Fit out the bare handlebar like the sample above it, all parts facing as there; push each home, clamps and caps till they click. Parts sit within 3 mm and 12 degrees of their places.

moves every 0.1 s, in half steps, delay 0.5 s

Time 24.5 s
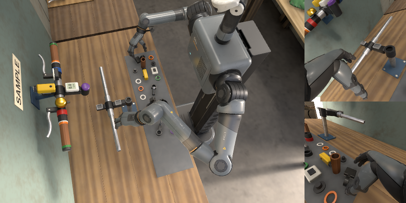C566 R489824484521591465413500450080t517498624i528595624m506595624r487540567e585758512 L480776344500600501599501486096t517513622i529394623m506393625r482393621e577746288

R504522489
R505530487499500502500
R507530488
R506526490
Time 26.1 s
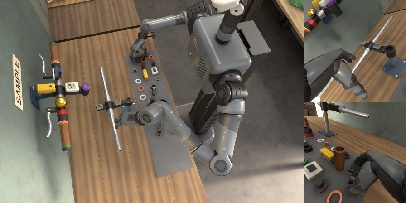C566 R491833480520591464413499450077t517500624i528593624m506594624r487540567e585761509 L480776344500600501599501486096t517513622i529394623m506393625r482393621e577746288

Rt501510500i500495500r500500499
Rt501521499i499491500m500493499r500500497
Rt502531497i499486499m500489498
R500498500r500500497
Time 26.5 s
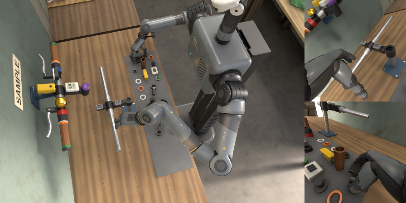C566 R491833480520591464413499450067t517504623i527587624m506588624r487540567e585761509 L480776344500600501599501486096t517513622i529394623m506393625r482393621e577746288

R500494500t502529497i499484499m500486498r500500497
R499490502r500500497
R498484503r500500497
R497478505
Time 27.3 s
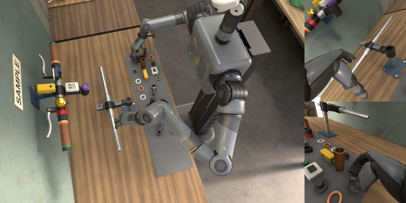C566 R491831480520591464413499450063t516507623i527586624m506586625r487540561e585760509 L480776344500600501599501486096t517513622i529394623m506393625r482393621e577746288

R491502511
R496500507
R498500503
hold
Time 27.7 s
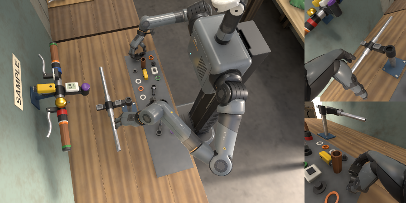C566 R489827483520591463413499451063t516507623i527586624m506586625r487541558e585759511 L480776344500600501599501486096t517513622i529394623m506393625r482393621e577746288

hold
R500506500502502501500
R498514499503504499500
R498520499501504498500
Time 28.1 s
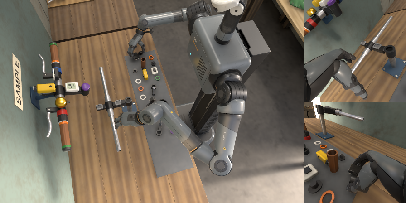C566 R487827485520591463413499451063t516507623i527586624m506586625r487542557e583759511 L480776344500600501599501486096t517513622i529394623m506393625r482393621e577746288

R498520499500504500500
R500516500500504500500t504529497r500501500
R500510500
hold
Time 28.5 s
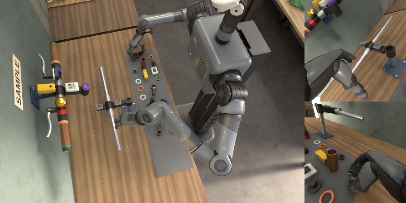C566 R487829485520591464413500452063t516507623i527586624m506586625r487542556e583760511 L480776344500600501599501486096t517513622i529394623m506393625r482393621e577746288

hold
hold
Rt502522498i499488499m500490498
Rt500507500i500496500m500497500
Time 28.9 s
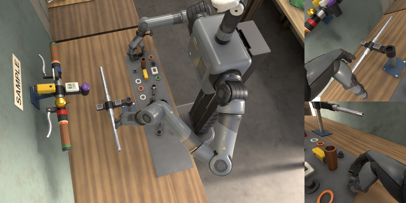C566 R487832485519591463411500454063t516507624i527586624m506586625r486543556e582761510 L480776344500600501599501486096t517513622i529394623m506393625r482393621e577746288

Rt500499500i500501500m500501500
Rt500499500i500501500m500501500
Rt500499500i500502500m500502500
Rt500499500i500502500m500502500
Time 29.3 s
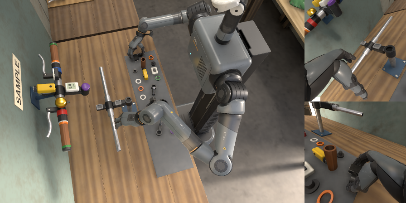C566 R487833485519591463411500454063t517506624i527586624m506586625r486543556e582761510 L480776344500600501599501486096t517513622i529394623m506393625r482393621e577746288

Rt500495500i501506500m500506500r500499502
Rt500493500i501507500m500509500r500499505
Rt500495500m500509500r500499505
Rt500498500m500507500r500499505
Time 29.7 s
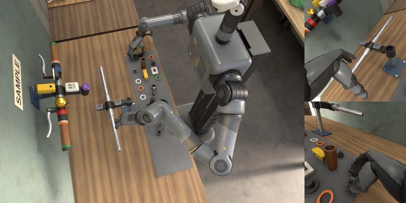C566 R487833485519591463411500454067t517504623i527588624m506588625r486543556e582761510 L480776344500600501599501486096t517513622i529394623m506393625r482393621e577746288

Rr500499505
R499494502t500501500r500499504
R497488505m500501500r500499503
R490480513500498500500m500497500
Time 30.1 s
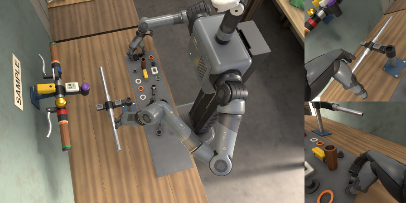C566 R487833485519591463411500454079t517498623i528594624m506594625r487542560e582761510 L480776344500600501599501486096t517513622i529394623m506393625r482393621e577746288

R481476521502492501500t500503500i500496500r500500501
R462476534502484504500t500509500i499490500m500492500r500500501
R448482542501474507500t500512500i499488500m500488500
R438490545502464508500t500505500i499494500m500488500
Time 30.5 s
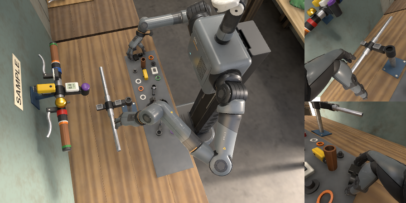C566 R487832485519591464411500454083t517498623i528595624m506599625r487541565e582761510 L480776344500600501599501486096t517513622i529394623m506393625r482393621e577746288

R434494543506456510500t500505500i500496500m500495500
R444496535506450510500t500501500i500499500
R456496525506448510500t500507500i500495500m500498500r500500499
R466494515507450511500t500501500i500499500r500500499
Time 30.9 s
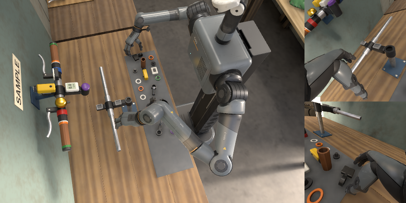C566 R481827491520592466416499446071t517503624i527589624m506594625r487540567e577760513 L481776344499600501599501486096t517513622i529394623m506393625r482393621e577746288

R475492507507450508500t500507500i500496500m500496500
R486492501507450508500t500499500i500502500m500499500r500500501
R492494493505450507500r500500501
R498496487504452505500t500497500i500502500
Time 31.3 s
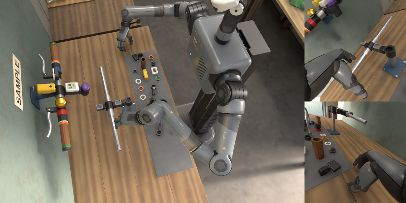C566 R468826500523594477439496421059t517509624i527583624m506586625r487540567e555759515 L480776344500600501599501486096t517513622i529394623m506393625r482393621e577746288

R504494481504452505500
R514496471503450502500
R524498461503450499500
R538498450504452498500
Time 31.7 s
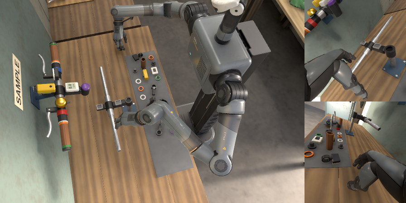C566 R463824502523597491474497403052t517513624i527581624m506583625r487540566e539756513 L480776344500600501599501486096t517513622i529394623m506393625r482393621e577746288

R547498442503458495500
R553500443503464495500
R553500447504470493500
R541500461501480494500e509498508
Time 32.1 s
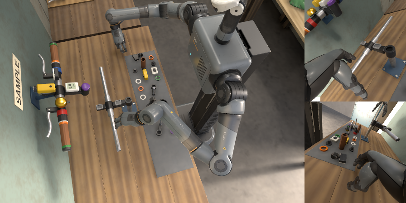C566 R465824497522598502512499401055t517511624i527583624m506583625r487540567e532755510 L480776344500600501599500486096t517513622i529394623m506393625r482393621e577746288

R525500477500490496500e503490511
R512500491501496498500e498488508
R504500498e496488507
R501500498
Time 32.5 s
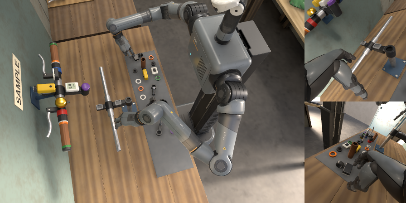C566 R475824485523597512542501409055t517511624i527583624m506583625r487540567e534757510 L480776344500600501599500486096t517513622i529394623m506393625r482393621e577746288

R501498498498500499500
R500498500
hold
hold
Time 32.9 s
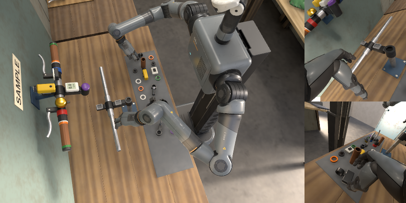C566 R480824481524596516549502413055t517511624i527583624m506583625r487540567e536755512 L480776344500600501599501486096t517513622i529394623m506393625r482393621e577746288

R501506503
R502514504500502500500
R505522503500504500500
R506528506500504500500
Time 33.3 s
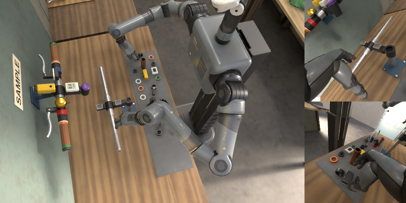C566 R481824481525596515549501413055t517511624i527583624m506583625r487540567e535754513 L480776344500600501599501486096t517513622i529394623m506393625r482393621e577746288

R508530507500504500500
R508528507
R504518505502502501500
R502510501t500503500i500497500m500497500
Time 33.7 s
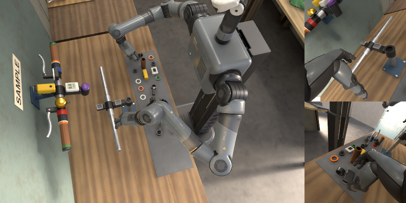C566 R481826481525596515549501413055t517511624i527583624m506583625r487540567e535755512 L480776344500600501599501486096t517513622i529394623m506393625r482393621e577746288

Rt500505500i500495500m500495500
Rt500505500m500495500
Rt500504500i500495500m500495500
Rt500504500i500495500m500495500
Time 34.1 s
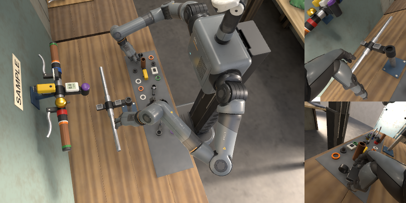C566 R482832483525596514546501411055t517511624i527583624m506583625r487540567e536757511 L480776344500600501599501486096t517513622i529394623m506393625r482393621e577746288

Rt500504500m500495500
Rt500500499i500500501m500499500
Rt501519497i499492499m500492498r500500498
Rt503538488i499482496m500483494r500500497
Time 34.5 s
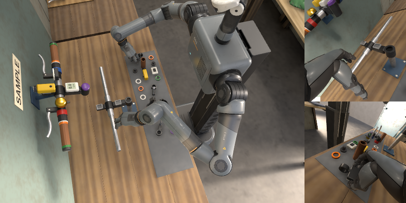C566 R482833483525596514546501411046t517515624i526578624m506578625r487540567e536757511 L480776344500600501599501486096t517513622i529394623m506393625r482393621e577746288

Rt506550479i498474492m500476490
Rm500475490r500500497
R500496500t507549478i498472491m500473489r500500497
R500490500
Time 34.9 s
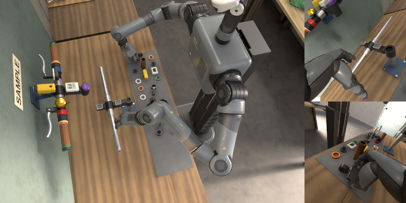C566 R482833483525596514546501411044t517516623i526576625m506576625r487540567e536757511 L480776344500600501599501486096t517513622i529394623m506393625r482393621e577746288

R499478502499500502500r500500497
R495466504497502505500
R487450511493504512500
R475436516487506518500r500501497
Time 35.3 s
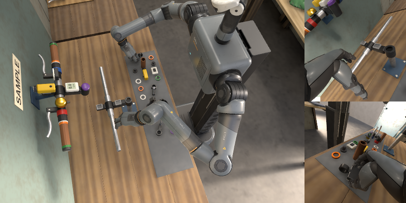C566 R482833483525596514546501411039t516520623i526575625m506575624r487540563e536757511 L480776344500600501599501486096t517513622i529394623m506393625r482393621e577746288

R466428520482508527500
R458426517479510537500
R453426510477510540500
R452430500476510542500r500501499
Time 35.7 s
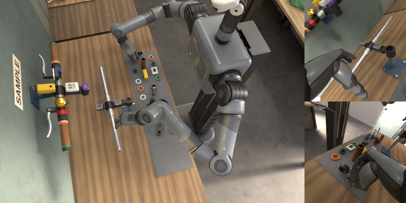C566 R481827483522597513545501411039t516519623i526575625m506575624r487540560e538755513 L480776344500600501599500486096t517513622i529394623m506393625r482393621e577746288

R450436487478510543500
R449440476480508544500
R448446466479508545500
R450452458480508544500
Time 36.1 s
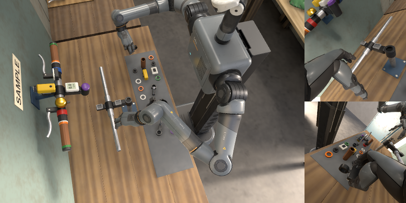C566 R472811486499600498539499408039t516519623i526575625m506575624r487541557e544750519 L480776344500600501599500486096t517513622i529394623m506393625r482393621e577746288

R451456449481510545500
R450462442483510546500
R451470433485510547500
R451478424487510548500t509549477r500501500
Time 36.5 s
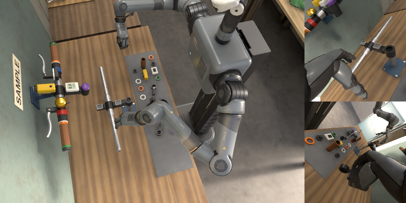C566 R460796482466592483535495406039t516519623i526575625m506575624r486542557e551751520 L480776344500600501599500486096t517513622i529394623m506393625r482393621e577746288

R454492419491508548500
R456504415494508547500
R462512421497506542500
R471518430501504535500
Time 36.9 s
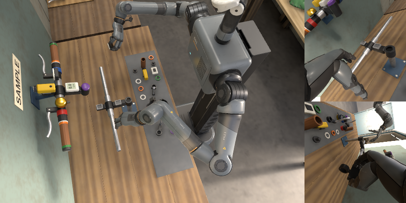C566 R448786470436572474530493405039t516519623i526575625m506575624r486542557e555759515 L480776344500600501599500486096t517513622i529394623m506393625r482393621e577746288

R482518451502502524500
R490514469501500514500
R496508486501500507500
R498504495
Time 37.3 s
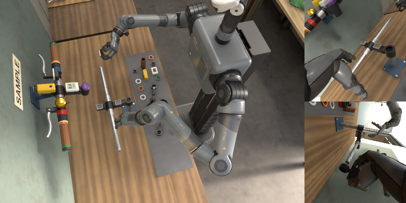C566 R437784452413543475526496404039t518519623i526575625m506575624r486543557e557769505 L480776344500600501599501486096t517513622i529394623m506393625r482393621e577746288

R501502498
hold
hold
hold
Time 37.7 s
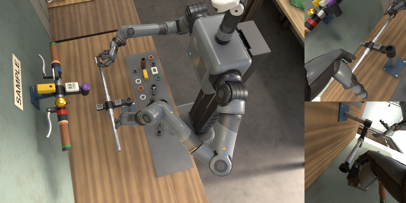C566 R433786443407529477525501403039t518519623i526575625m506575624r486543557e556774497 L480776344500600501599501486096t517513622i529394623m506393625r482393621e577746288

Rt506549478m500474490
hold
hold
R501500498498500499500
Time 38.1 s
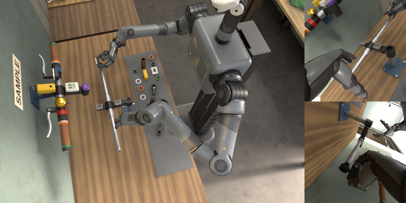C566 R433787443407529477525501403039t518519623i526575625m506575624r486543557e556774497 L480776344500600501599501486096t517513622i529394623m506393625r482393621e577746288

R500498496499500497500
R501496494498502496500
R503496490498502495500
R504498489498502495500
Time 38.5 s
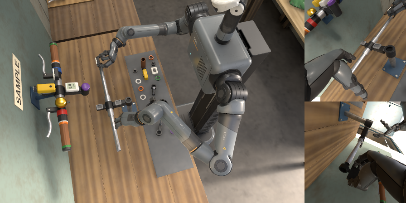C566 R433787443407529477525501403039t518519623i526575625m506575624r486543557e556774497 L480776344500600501599501486096t517513622i529394623m506393625r482393621e577746288

R502498488
R502500488
R503500490
R503498490
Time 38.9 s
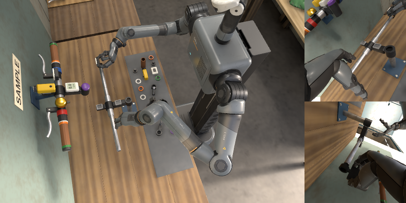C566 R433786442408531477524499403039t518519623i526575625m506575624r486543557e556774496 L480776344500600501599501486096t517513622i529394623m506393625r482393621e577746288

R504498489
R502500488
R502500488
R503500490
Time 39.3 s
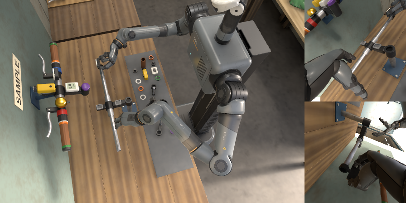C566 R434786439408532478523499403039t518519623i526575625m506575624r486543557e556775496 L480776344500600501599501486096t517513622i529394623m506393625r482393621e577746288

R503500490
R504500489
R504498489
R502500492
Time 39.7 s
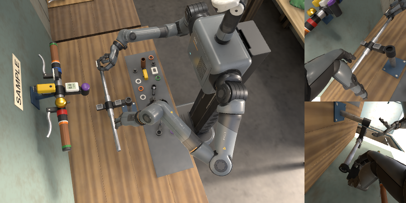C566 R434786437408532478523499403039t518519623i526575625m506575624r486543557e556775495 L480776344500600501599501486096t517513622i529394623m506393625r482393621e577746288

R501500494
Rt505549478
hold
hold
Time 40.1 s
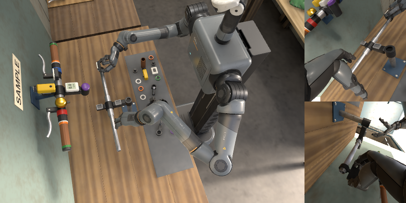C566 R435786434408532478523499403039t518519623i526575625m506575624r486543557e557776494 L480776344500600501599501486096t517513622i529394623m506393625r482393621e577746288

R504498484t507551476i498471491m500473489
R510498462t507552474i498470490m500472488
R516498440
R517498425
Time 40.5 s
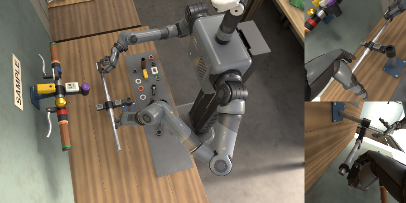C566 R435786433408532478523499403039t517519623i526575625m506575625r486543557e557776493 L480776344500600501599501486096t517513622i529394623m506393625r482393621e577746288

R519498419500502500500e507524444
R520498420e509522436
R520498420e509518436
R519498421
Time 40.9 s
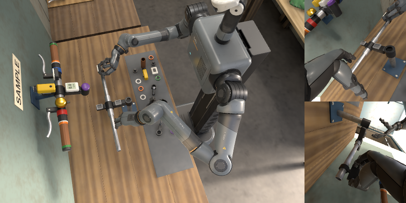C566 R436786428408532478523499403039t516520623i526575625m506575625r486543557e557777492 L480776344500600501599500486096t517513622i529394623m506393625r482393621e577746288

R518498428502500501500e497508461
R517498434t509553474m500471488e489504482
R513498450498500499500e487500495
R509498464494500499500e487498502
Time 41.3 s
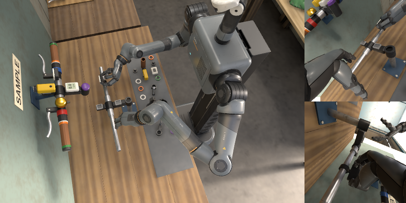C566 R441786410408532479522499403039t515519623i526575625m506575625r486543557e558781481 L480776344500600501599501486096t517513622i529394623m506393625r482393621e577746288

R506498473485502498500e494498506
R507498476475502495500e503500499
R507498472472502493500e507502492
R509496464472502493500t514556473i498475491m500474489e503502495 L503500495
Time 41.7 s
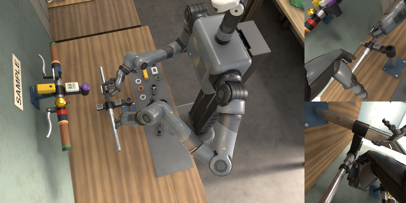C566 R445787395408533479522500403039t516519623i526575625m506575625r486543557e558784472 L480776344500600501599500486096t517513622i529394623m506393625r482393621e577746288

R510494462475502495500i498478492e498500499 L503500490
R511492465480500495500t515559474i498479492m500476489e495498502
R510492466e494500499 L504502489
R508492470493496501500e494500499
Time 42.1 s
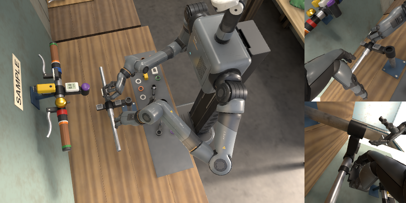C566 R446787391408533477520487403039t511516623i526570624m506573624r486543557e557783472 L480776345500600500599500486096t517513622i529394623m506393625r482393621e577746288

R507490476502494504500
R506490485513492505500
R502490497524492507500
R499492506528492507500
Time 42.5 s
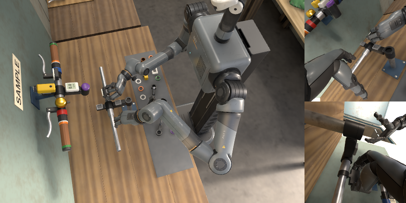C566 R446788389409533475516474405038t504512622i525563623m506569624r486543557e558783472 L480775345500600500599500486096t517513622i529394623m506393625r482393621e577746288

R499492511526494508500 L502500497
R498494512519496506500 L500500500
R499496511t509557474i498475490m500476488 L498500503
R500496509t507556475i498473490
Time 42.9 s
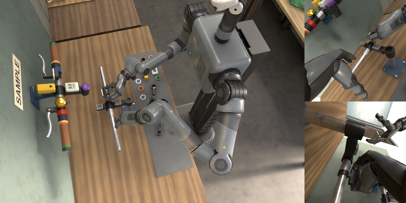C566 R446787389409533476519481404038t506511622i525564623m506568624r486543557e557783473 L480776344500600500599500486096t517513622i529394623m506393625r482393621e577746288

R498496508503500502500 L500498504
Rt505555476m500474488 L500498504
hold
R501498503500500500500 B500500500
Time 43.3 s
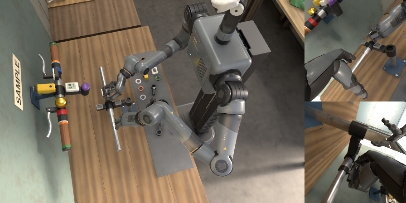C566 R446787391408533478522498402039t514516623i526571624m506571624r486543557e554782475 L481776343500600501599500487096t517513622i529394623m506393625r482393621e578746288

Rt504554476
hold
Rt503554476
R502498501500500500500
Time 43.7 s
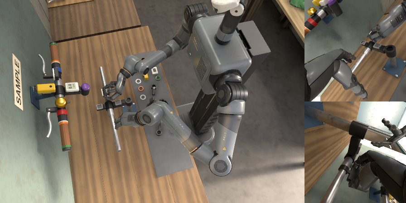C566 R446787391408533478522498403039t514516623i526571624m506572624r486543557e553782476 L480776344500600501599500487096t517513622i529394623m506393625r482393621e577746288

hold
hold
Rt503554476m500473488
Rt503553477i498473490m500474488
